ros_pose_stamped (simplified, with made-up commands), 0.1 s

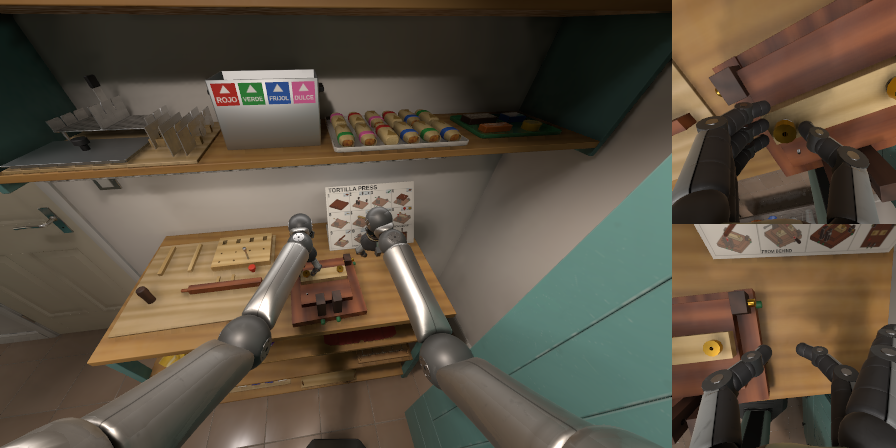R 700 -133 173, 30 -4 -95, 14 -99 8, 27, tips 0 -23 145, 23 101 130, 0 22 147, -23 101 131. L 668 112 109, 0 1 -100, -32 -95 -1, 34, tips 0 26 145, 23 -24 146, 0 -25 147, -23 -24 147. Base. Head 0 41. Camera 141 0 811, 75 0 -66, 0 -100 0
right_pose: {position: {x: 0.7003, y: -0.1328, z: 0.1733}, orientation: {x: 0.986, y: 0.074, z: 0.149, w: 0.031}}
right_gripper: {position: 0.0274}
right_thumb: {thumb_x: 0.0000, thumb_y: -0.0234, thumb_z: 0.1450}
right_index: {index_x: 0.0230, index_y: 0.1013, index_z: 0.1304}
right_middle: {middle_x: 0.0000, middle_y: 0.0217, middle_z: 0.1470}
right_ring: {ring_x: -0.0230, ring_y: 0.1010, ring_z: 0.1306}
left_pose: {position: {x: 0.6682, y: 0.1125, z: 0.1090}, orientation: {x: -0.987, y: 0.163, z: -0.001, w: 0.003}}
left_gripper: {position: 0.0337}
left_thumb: {thumb_x: 0.0000, thumb_y: 0.0263, thumb_z: 0.1451}
left_index: {index_x: 0.0230, index_y: -0.0242, index_z: 0.1463}
left_middle: {middle_x: 0.0000, middle_y: -0.0251, middle_z: 0.1469}
left_ring: {ring_x: -0.0230, ring_y: -0.0244, ring_z: 0.1467}
base: {forward: 0.0000, left: 0.0000, turn_left: 0.000}
head: {pan: -0.001, tilt: 0.717}

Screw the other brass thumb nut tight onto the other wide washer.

right_pose: {position: {x: 0.7004, y: -0.1327, z: 0.1731}, orientation: {x: 0.986, y: 0.074, z: 0.149, w: 0.031}}
right_gripper: {position: 0.0272}
right_thumb: {thumb_x: 0.0000, thumb_y: -0.0236, thumb_z: 0.1449}
right_index: {index_x: 0.0230, index_y: 0.1031, index_z: 0.1286}
right_middle: {middle_x: 0.0000, middle_y: 0.0218, middle_z: 0.1469}
right_ring: {ring_x: -0.0230, ring_y: 0.1035, ring_z: 0.1282}
left_pose: {position: {x: 0.6689, y: 0.1161, z: 0.1087}, orientation: {x: -0.996, y: -0.090, z: -0.004, w: 0.004}}
left_thumb: {thumb_x: 0.0000, thumb_y: 0.0260, thumb_z: 0.1451}
left_index: {index_x: 0.0230, index_y: -0.0237, index_z: 0.1464}
left_middle: {middle_x: 0.0000, middle_y: -0.0250, middle_z: 0.1470}
left_ring: {ring_x: -0.0230, ring_y: -0.0253, ring_z: 0.1465}
base: {forward: 0.0001, left: 0.0000, turn_left: 0.000}
